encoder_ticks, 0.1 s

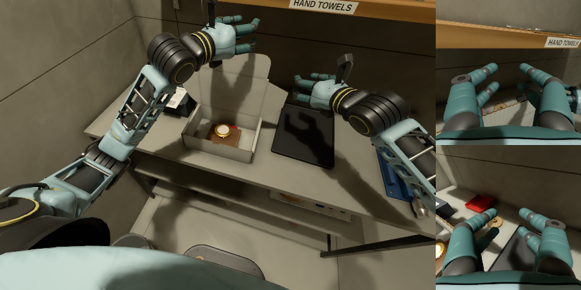R joints 47 44 -46 112 34 -46 122, 622 -103 193, 83 45 -34, 47 -88 0, 34, tips 19 -25 131, 19 25 131, -19 25 131, -19 -25 131. L joints 39 26 -24 120 25 -54 117, 601 87 322, 89 -46 -5, -45 -89 10, 33, tips 19 25 131, 19 -25 131, -19 -25 131, -19 25 131. Torso joints 595. Base. Head 16 54. Camera 124 20 505, 56 16 -81, 27 -96 0
2588,2552,1526,3325,2439,1522,3433,34,19,-25,131,19,25,131,-19,25,131,-19,-25,131,2492,2345,1773,3419,2333,1431,3375,33,19,25,131,19,-25,131,-19,-25,131,-19,25,131,595,0,0,2048,2229,2662

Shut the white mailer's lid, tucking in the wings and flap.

2588,2552,1526,3325,2439,1522,3433,34,19,-25,131,19,25,131,-19,25,131,-19,-25,132,2491,2349,1775,3418,2337,1433,3373,34,19,25,131,19,-26,131,-19,-25,131,-19,25,131,595,0,0,2048,2228,2662
